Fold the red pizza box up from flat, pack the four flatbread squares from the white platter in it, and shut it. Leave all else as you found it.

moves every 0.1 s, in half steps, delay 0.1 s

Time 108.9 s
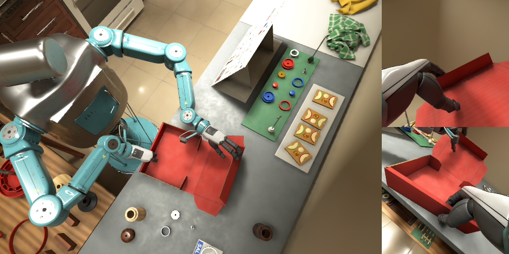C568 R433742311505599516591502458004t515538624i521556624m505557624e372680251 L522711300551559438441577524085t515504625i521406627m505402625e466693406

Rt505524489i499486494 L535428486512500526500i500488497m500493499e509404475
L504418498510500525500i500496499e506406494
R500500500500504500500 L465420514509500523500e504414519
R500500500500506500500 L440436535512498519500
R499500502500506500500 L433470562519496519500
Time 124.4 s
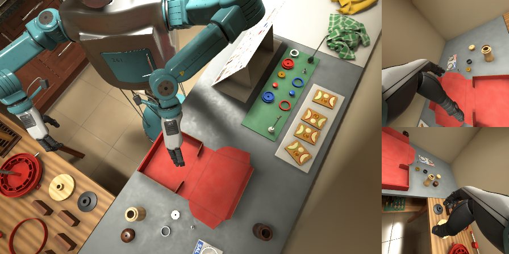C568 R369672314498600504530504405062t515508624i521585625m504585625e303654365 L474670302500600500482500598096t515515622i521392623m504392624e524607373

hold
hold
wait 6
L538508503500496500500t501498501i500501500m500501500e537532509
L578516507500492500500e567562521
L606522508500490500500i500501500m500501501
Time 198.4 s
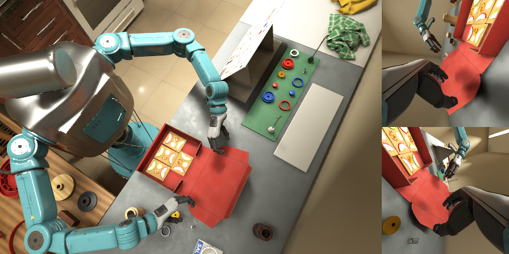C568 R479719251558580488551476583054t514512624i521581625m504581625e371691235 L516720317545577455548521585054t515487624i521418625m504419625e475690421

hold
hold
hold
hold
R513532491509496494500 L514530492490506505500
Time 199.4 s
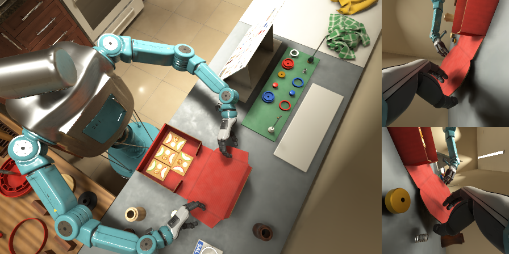C568 R489735249568573506534461585054t514512624i521581625m504581625e384704246 L524735312536570438554539575054t515487624i521418625m504419625e472706407

R519500533489508503500e494494491 L481498467510494495500
R507490526474516507500 L482488479525486490500
R499484521469520511500 L484484488532482487500
R498484518469520516500t501505501i500499500 L485484490533482485500t501496500i500501500
R501482522470518517500t502511500i500496500m500498500 L483482489533482485500t501489500i500504500m500502500
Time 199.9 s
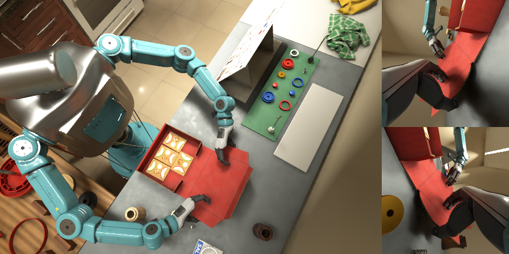C568 R491734254564576487545477586061t514505624i521581625m504581625e381697241 L521734307546575453549523584060t514494624i521419625m504419625e476695409

R504482524470518517500t502518500i500493500m500496500 L481482486531482484500t501483499i500508499m500504499
R509494523473516521500t502525498i500489499m500494499 L486494482532484490500t501479499i500509499m500505499e509432459
R516508520479514527500t502524498i500490499 L493508477534486495500t501483499i500506499
R522526509487510528500t501501500i500507500m500504500 L506526475529492502500t501500501i500493501m500496501
R524538499493504526500t501492501i500511501 L513538480525496509500t500506501
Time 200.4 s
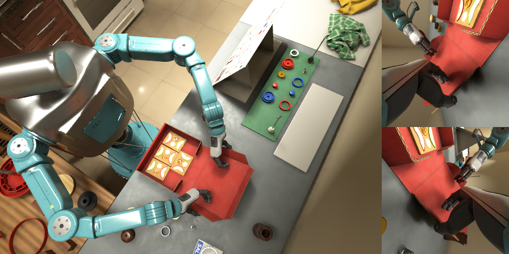C568 R493734257545580462558506581037t515521623i521570624m504575624e390685245 L519734304557580482538493592041t515481624i521428624m505424624e477682398

R518544495500498523500t501490501m500505501 L513544487520502513500t500507501
R511542497503494521500t501495501 L508542491518504513500t501502500
R512524510497498519500t501500500 L499524483519500507500
R518504523489506517500t501503500 L491504473520494498500t501497500
R521494527497514505500t501506500 L489496469504486500500t501494500i501496500
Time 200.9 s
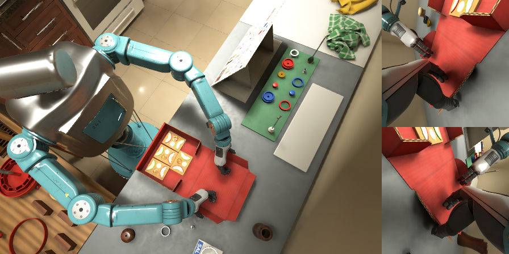C568 R496742257530587460555519581060t515505624i520578625m504581625e402686258 L521742301550587497539480590058t515494624i520423625m504419625e474684382

R522486526511522490500t501509500i501506501 L489488469485480505500t501492500
R519486519519526481500t501511500i501502500e487496483 L494484472474476507500t501490500
R516488515523526479500t501511500e483498478 L494486475471474508500t501490500
R516490515523526479500t501512500 L495490478470472507500t501489500i500501500
R518494516521528478500t502513500 L495492478471470505500t502488500i500501500e507496519
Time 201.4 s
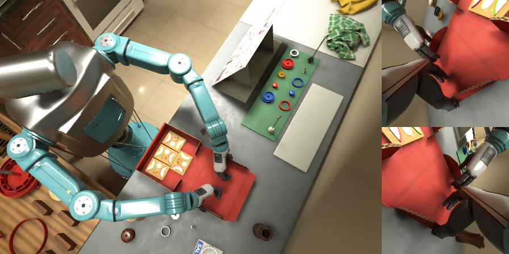C568 R501739261531588464571503570060t514506624i521582625m504581625e400685255 L519739295547588494521496598060t514493624i521418625m504419625e475684385

R519496519517532477500t502514500 L494494475472470504500t502487500e504492509
R517500518516534479500t503514500 L493498474473468502500t503486500e501500503
R515512517515530476500t504515500 L492512479473470502500
R509524513515524476500 L493524484472474499500t504487499
R505522508511514483500 L497522489481484500500t505488499
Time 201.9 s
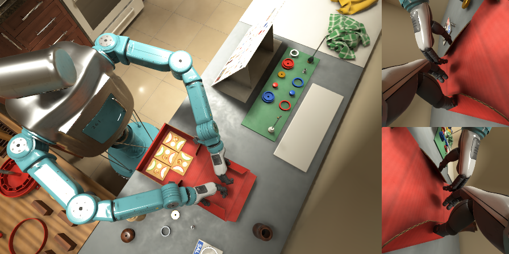C568 R505739265538586467586480547053t512513624i521582625m504581625e397689253 L519739290548587486494519598054t512488625i521419625m504419625e475687388

Rt506508499 Lt507491499
Rt506504500
R502506501501500503500t506502500 L500504500500502500500t506499500
R500498500496492510500t506499500 L499496502509510501500t506501500
R495488497491480518500t506498500 L500486507519520503500t506503501
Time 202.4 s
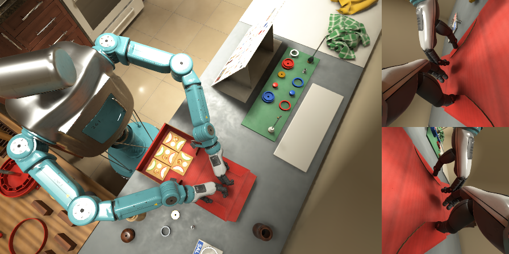C568 R505741265540586467587476544046t514520624i521582625m504581625e398689253 L519741289549586484491524597046t514479623i521419625m504419625e475687388

R490482489488474519500t506496500 L503482514523526500500t505505501
R484486485488470519500t504494500 L503488521522530499500t503506501
R480496483489466517500t502494501 L503496525520534498500t502506501
R478498479490464512500t501494501 L507498530515536498500t501505500
R471500467494466506500t499496500 L512500541507532500500t500504500
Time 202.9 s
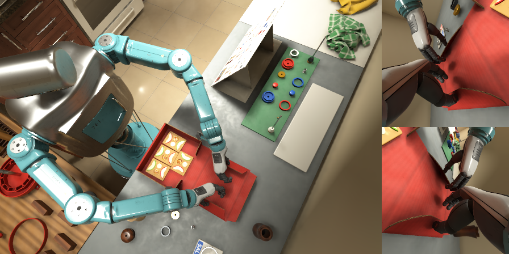C568 R501738262535588468575495567052t519514624i521582625m504581625e398684252 L519738294546588488517505598052t519486625i521419625m504419625e475682388

R469500459499472502500t499497500 L518500547502528501500t499503500
R480500471501484498500t497500500 L513500532t497501500
R493500489t497501500 L504500512498506499500t497500500
Lt497499500
hold
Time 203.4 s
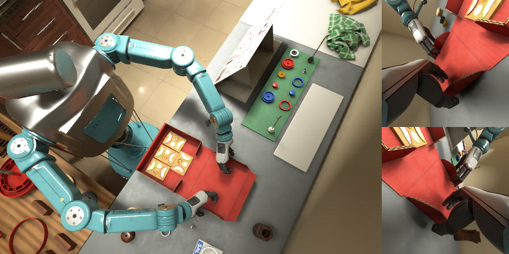C568 R497738256539588473563496578055t516512625i521582625m504581625e394687249 L522738301543588482532504595055t516489625i521419625m504419625e476685393

hold
hold
R503476495501514498500t499496500i500504500m500505500 L498500506498510499500t500496500i500504500m500505500
R505452489502530497500t499490500i500510500m500510500 L497498512498520496500t500495500i500505500
R500446486507536497500t500488500i500512500m500512500e492448483 L497498517498524496500i500505500m500505500
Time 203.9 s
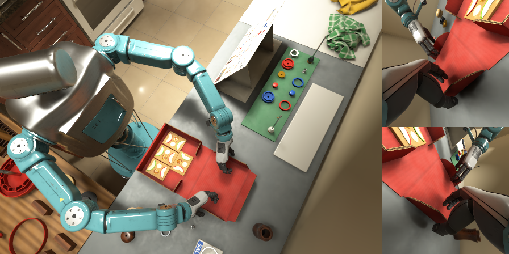C568 R497734255538588471568495573058t515511625i522584625m504584625e393683247 L521738302543588479537504593051t515486625i521421625m505421625e476686395

R493456484512536503500t500491500 L496498514497524498500t500496500i500505500m500505500
R487466483517536506500 L497500508t500496500i500505500m500505500
R482474487520534510500 L499500502498506499500t500496500i500505500m500505500
R481478488521532511500 Lt500495500i500505500m500505500
R481478488521532511500 Lt500495500i500505500m500505500
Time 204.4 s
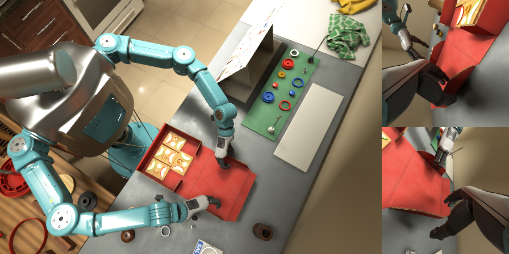C568 R494725251524593473588491547079t515500625i522594625m504594625e391674245 L521737304542586471549505587037t515480625i521428625m505429625e476688396

R481480488521532511500 Lt500495500i500505500m500505500
R482478487521532511500 Lt500495500i500505500m500505500
R481478486521532511500 Lt500495500i500505500m500505500
R481478486520532510500 Lt499495500i500505500m499505500
R482478487520530510500e494476498 Lt499495500i500505500m499505500
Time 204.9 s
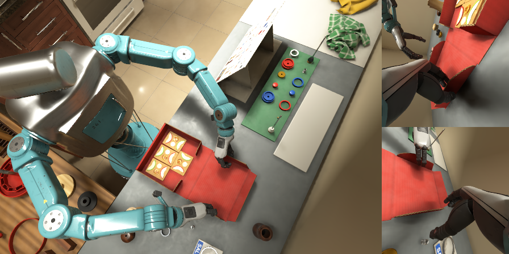C568 R488719248508599487598494518079t515500625i522594625m504594625e389669244 L521737304542586472549505587022t516473625i521436625m505436625e476688396

R482478487520530510500 Lt500495500i500505500m500505500
R482478487520530510500 Lt500494500i500505500m500505500
R482482487520530510500 Lt500499500i500505500m500505500
R485482486520530510500 Li500505500m500505500
R487484487522530509500 Li500505500m500506500
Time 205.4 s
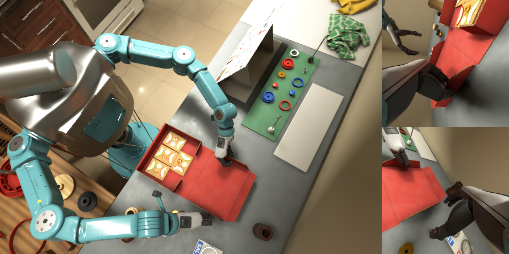C568 R483714246498600504599502490079t515500625i522594625m504594625e388665243 L521737304542586472549505587009t515468625i521443626m504444626e476688396

R489486491522530509500 L496492502499500497500i500506500m500505500
R492488490524530508500 L493482503498500496500t500494499i500502499m500501499
R494490491522530507500 L494478506497500493500t501488497i500505497m500502498e506482520
R494494491525530506500 L494478506497500493500t501482495i499507496m500503498
R496496491525530506500 L490478505495500492500t502483495i499508497m501505498
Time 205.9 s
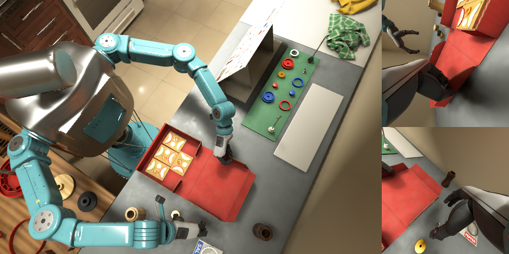C568 R481710244495596526592515465079t515500625i522594625m504594625e388665243 L520734305545584470549504587000t515464624i521449624m504449624e477685400

R500498493525530506500 L489480507495500492500t501486495i499509497
R502500497525530506500 L489480507495502492500
R502502497526530504500 L489480507495502492500
R503504495524530503500 L489482507495500492500
R505504496524530503500 L489482507497500493500
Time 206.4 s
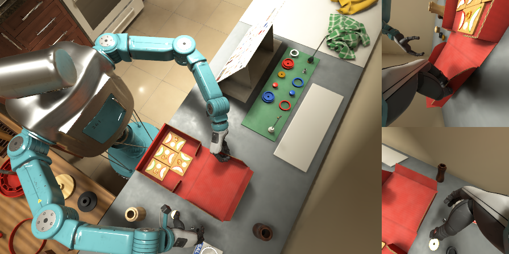C568 R481710243501587549579529446079t515500625i522594625m504594625e389666244 L517728306550580466550505586000t515463624i521450625m505449625e478683407

R507504497525528502500 L492488505
R506504499525528502500e501502498
R505506496526530504500 L500500500500500500500
R505504496526530504500
R506504499525528502500
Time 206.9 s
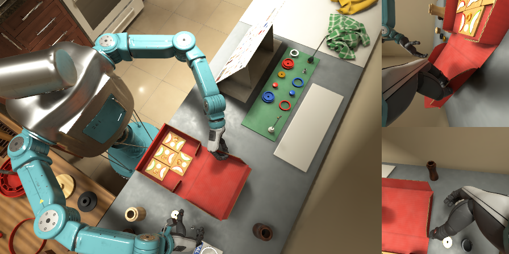C568 R483711243514574566561546435079t515500625i522594625m504594625e389668244 L516726307552578466551504586000t515463624i521450625m505449625e478682409

R504506498525528502500
R503506499525528502500
R504506500526530504500
R506506499526530504500
R506504499525528502500
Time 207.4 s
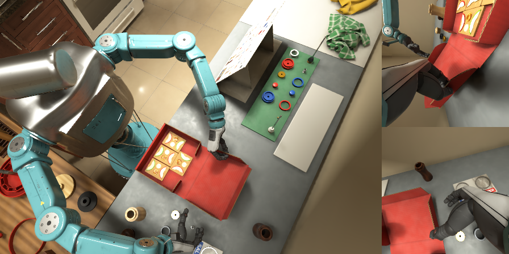C568 R485711243531558575542562434079t515500625i522594625m504594625e388671243 L516726307552578466551504586000t515463624i521450625m505449625e478682409

R503504499525528502500
R502506501526528504500
R506508502526530504500
R508512503527530503500
R509530508524528503500e489514495
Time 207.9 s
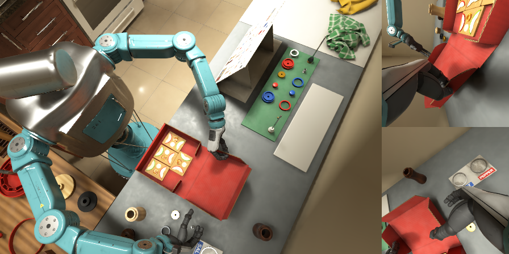C568 R487712243550541576524578442079t515500625i522594625m504594625e385674240 L516726307552578466551504586000t515463624i521450625m505449625e478682409

R508550514519524503500e496520495
R511560521e503526502
R515554526501500498500e512524510
R522528537e519510514
R525502547
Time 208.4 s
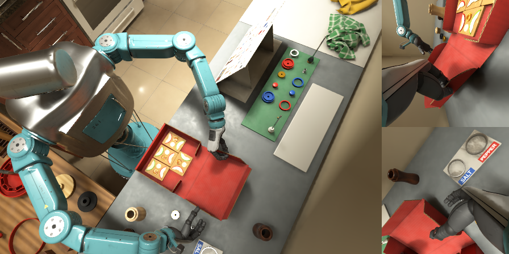C568 R490724248559534573516584448079t515500625i522594625m504594625e387679242 L516726307552578466551504586000t515463624i521450625m505449625e478682409

R527496548
R526500542
R514496530
R503490518
R499490509
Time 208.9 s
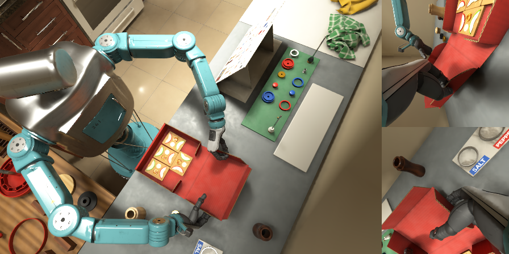C568 R496723259559534573516584448080t515500625i522595625m504594625e390678244 L516726307552578466551504586000t515463624i521450625m505449624e478682409

R500494504
Ri499498501
Ri499497501
hold
Ri500496501 Lt501493498i500504498m500502499
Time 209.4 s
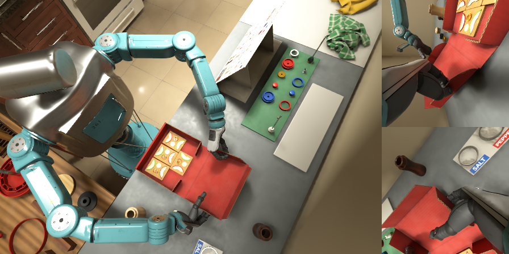C568 R496722259559534573516584448080t515500625i521596625m504594625e390677244 L516726307552578466551504586000t515463624i521450625m505449624e478682409

Lt500499500i500499500m500501500
Ri500496500 Lt500501500m500499500
Lt500501500i500498500m500498500
Lt500502500i500498500m500497500
Lt500502500i500497500m500497500
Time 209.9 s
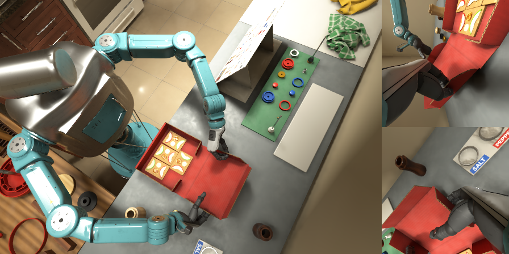C568 R496722259559534573516584448079t515500625i521593625m504594625e390677244 L516726307552578466550504586002t515465624i521448625m505448625e478682409

Lt500509499i500488500m500489500
Lt500514500i500483501m500486501
Lt500517500i500480501m500481501
Ri499500500 Lt500518500i500480500m500483500
Lt500516500i500483500m499483500
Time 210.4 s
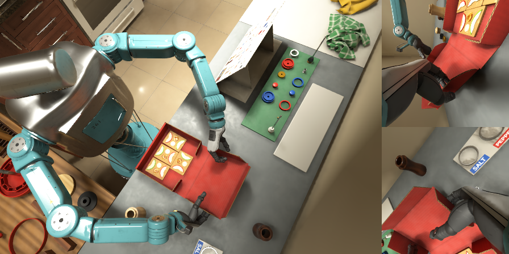C568 R496722259559534573517584448078t515500625i521592625m504594625e390677244 L516726307552578466551504586036t515481624i521429626m505430625e478682408

Ri500501500 Lt500509500m499487500
hold
Lm500497500
Ri500501500
hold
hold
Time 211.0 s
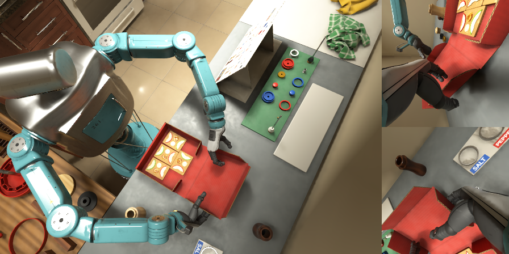C568 R496722259559534573516584448079t515500625i521594625m504594625e390677244 L516726307552578466551504586062t515492624i521415626m504415625e478682408

hold
L496482502498500499500
L487450509
L470428517500500500500e501454529
L447426521504500505500e499446532
L422448522510502514500e496456528
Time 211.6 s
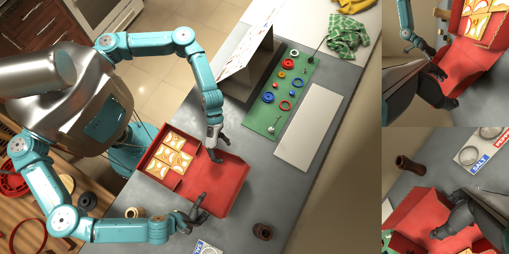C568 R496722259559534573516584448079t515500625i521594625m504594625e390678244 L511716309552578465550504586062t515492624i521415626m504415625e478674414

L406478519516502520500e497466512
L398498516518502523500e498476503
R500500500 L398498516518502523500e497474501
L399494517517504525500
L399492517517504525500
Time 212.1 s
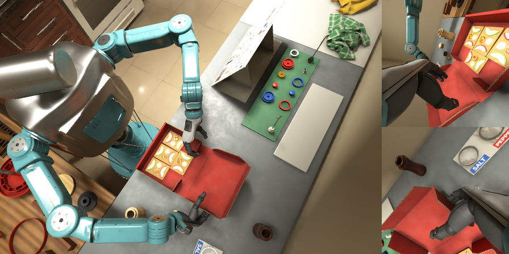C568 R496722259559534573517584448079t515500625i521594625m504594625e390677244 L485711314537590477551501586062t515492624i521415626m504415625e477666416

L400494513515504521500
L399500510514502518500e499480487
L398506504512504515500e499482478
L397514499507504511500e499486471
L398520493505504508500
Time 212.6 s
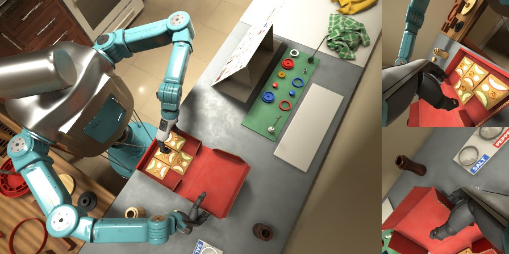C568 R496722259559534573516584448079t515500625i521594625m504594625e390678244 L458711317521597487554500584062t515492624i521415626m504415625e477662412

L399526491504504505500
L399524488502506504500
L396520489503506507500
L398524490503506507500
L399534488e491500428
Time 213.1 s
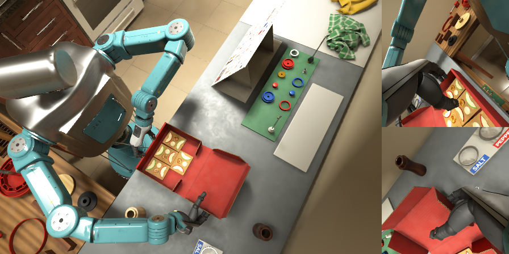C568 R496722259559534573516584448079t515500625i521594625m504594625e390677244 L431717315516598490557499582062t515492624i521415626m504415625e476661397

L424556493497502498500
L467582500492502490500
R493498500507498497500 L507584500490500489500
R478494498520492491500 L532558487494500491500
R465490495528486485500 L532528482496500495500
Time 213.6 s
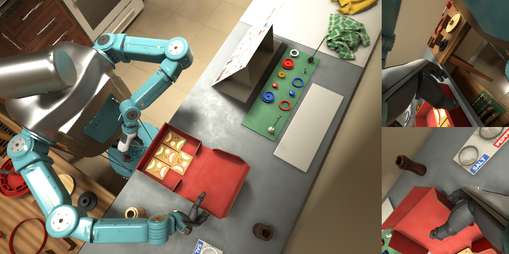C568 R495722259559530575518585451079t515500625i521594625m504594625e388680242 L420734313521597485559500581062t515492624i521415626m504415625e476671389

R460488492533484481500 L518510490
R457488497533484481500 L506502499498500499500
R453494503531484481500
R450500509531484481500
R446504511532482482500m500499500
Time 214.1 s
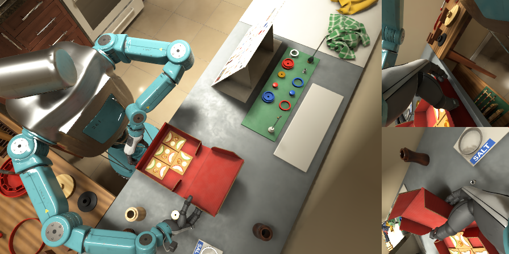C568 R483718260549498587538591481080t515500625i521594625m504595625e377692237 L424736311522596484559500581063t515492624i521415626m504415625e476672389

R445508515530484483500
R445514520523488486500
R447520524514492490500
R451526526
R455530526502498504500m499498500
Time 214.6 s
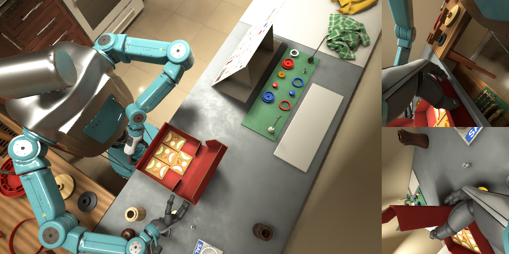C568 R469721264538475589550587503080t515500625i521594625m505595625e365702235 L424736311522596484559500581062t515492624i521415626m505415625e476672389

R457530523507500516500
R464518520507502526500
R475500517505502536500
R491488514495504537500m498500500 Lm498499500
R506490513483506534500
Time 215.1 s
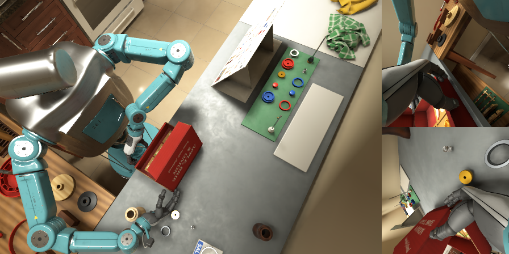C568 R460724269544480587533594505079t515500625i521594625m505593625e358698232 L423736312522596484559500581062t515492624i521415626m505415625e476672389

R512494515475506532500m497499500
R515494517471506531500
R512496515470502521500
R503498514471496505500 Lm498499500
R493500512473488490500
